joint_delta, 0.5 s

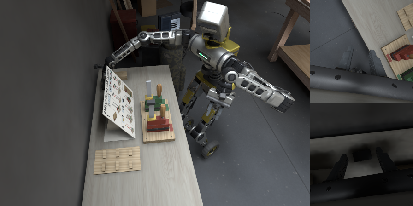R joints 86 43 -117 44 -81 45 25, 628 -475 44, 39 -15 -91, -36 -93 0, 64. L joints 118 79 -86 123 -91 103 61, 385 357 331, 40 14 -91, 34 -94 0, 35. Torso joints 367. Base. Camera 963 720 1102, -38 -56 -74, -82 57 -1

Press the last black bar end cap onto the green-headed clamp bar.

R460479510462511477488500 B500500500
